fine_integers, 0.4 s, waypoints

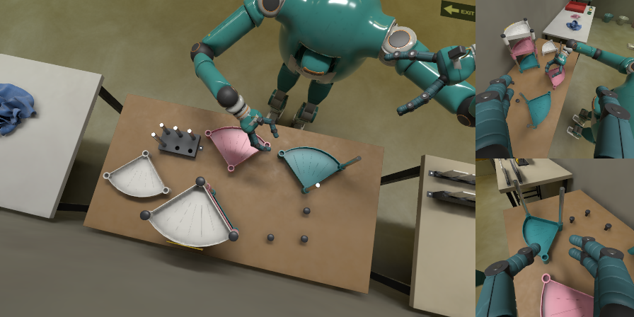R 513 -30 236, 17 81 -56, 98 -19 2, 44, tips 0 -31 145, 12 30 147, -12 30 147. L 347 206 578, 41 -70 -58, -86 -50 0, 126, tips 0 75 145, 12 -74 147, -12 -74 147. Base. Camera 817 -18 1208, -19 -10 -98, -42 91 -1
51293,-3044,23637,-18121,-15070,-9850,4397,0,-3095,14522,1151,3030,14696,-1152,2994,14683,34664,20573,57788,21223,-12186,10973,12610,0,7514,14545,1152,-7407,14653,-1151,-7407,14654,0,0,0

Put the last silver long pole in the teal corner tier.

55198,-17310,23032,-20484,-12831,-11076,4408,0,-3135,14501,1152,3041,14690,-1152,3063,14672,34661,20578,57786,21233,-12189,10970,12610,0,7515,14544,1152,-7410,14652,-1152,-7410,14652,-2,-1,-1
